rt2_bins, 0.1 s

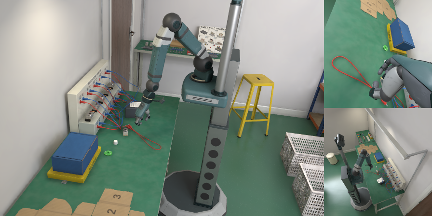R 339 249 915, -10 -30 -95, 57 76 -30, 13, tips 17 27 107, 18 66 107, 6 44 74. Base. Camera -16 1718 1824, 15 -87 -47, -97 -21 8

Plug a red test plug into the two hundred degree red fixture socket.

0 128 128 128 128 128 128 220 128 128 128 128 128 128 128 128 128 126 128 128
